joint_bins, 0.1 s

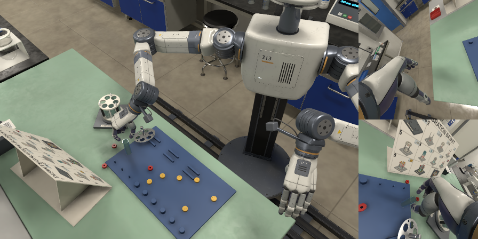R joints 61 83 -63 113 45 -83 83, 501 -503 112, 4 -6 -100, 64 -77 7, 19, tips 15 22 124, 15 70 125, 7 43 73, -10 40 65, -21 39 59. L joints 80 30 -60 100 52 -98 56, 608 112 230, 0 0 -100, -100 0 0, 96, tips 15 12 123, 21 -106 124, 4 -106 125, -13 -107 122, -28 -104 102. Torso joints 625. Base. Camera 1084 14 1008, -61 -28 -74, -37 93 -6

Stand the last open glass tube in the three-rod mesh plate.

129 128 129 126 131 128 126 43 128 129 128 128 128 128 128 128 128 128 128 128 128 128 128 128 128 128 128 128 128 128 255 128 128 128 128 128 128 128 128 128 128 128 128 128 128 128 128 128 128 128
